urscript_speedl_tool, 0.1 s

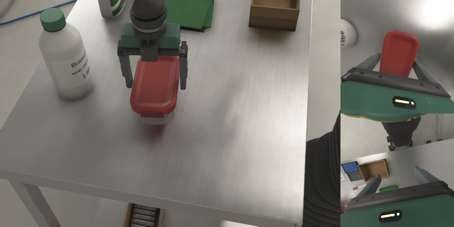R 230 509 810, 0 100 0, -19 0 -98, 110. L -70 686 657, 0 100 -1, 100 0 -9, 107. Base. Camera 748, -4 77 64, 100 6 0

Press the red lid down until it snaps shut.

speedl(in_tool([0.000, 0.000, 0.000, 0.00, 0.00, 0.00]), a=5) # right
rq_move(0) # right
speedl(in_tool([-0.005, -0.007, -0.020, 0.00, 0.00, 0.00]), a=5) # left
rq_move(7) # left
set_base([0.000, 0.000, 0.00])
